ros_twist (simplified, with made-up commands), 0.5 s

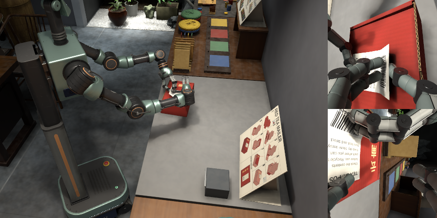R 703 -78 939, 40 83 -38, 14 35 93, 87, tips 0 -51 146, 12 53 147, -12 54 146. L 632 -33 906, 2 -70 -71, -60 56 -57, 3, tips 0 13 147, 12 -6 144, -12 -8 145. Base. Camera -56 -1330 2054, 33 67 -67, 90 -45 -1

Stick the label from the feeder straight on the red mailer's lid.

right_twist: {linear: {x: 0.000, y: 0.000, z: 0.000}, angular: {x: 0.00, y: 0.00, z: 0.00}}
right_gripper: {position: 0.111}
right_thumb: {thumb_x: 0.000, thumb_y: -0.007, thumb_z: -0.002}
right_index: {index_x: 0.000, index_y: 0.000, index_z: 0.000}
right_middle: {middle_x: 0.000, middle_y: 0.000, middle_z: 0.000}
left_twist: {linear: {x: 0.000, y: 0.000, z: 0.000}, angular: {x: 0.00, y: 0.00, z: 0.00}}
left_gripper: {position: 0.018}
left_thumb: {thumb_x: 0.000, thumb_y: 0.010, thumb_z: 0.000}
left_index: {index_x: 0.000, index_y: -0.013, index_z: 0.004}
left_middle: {middle_x: 0.000, middle_y: -0.011, middle_z: 0.004}
cmd_vel: {linear: {x: 0.000, y: 0.000}, angular: {z: 0.000}}
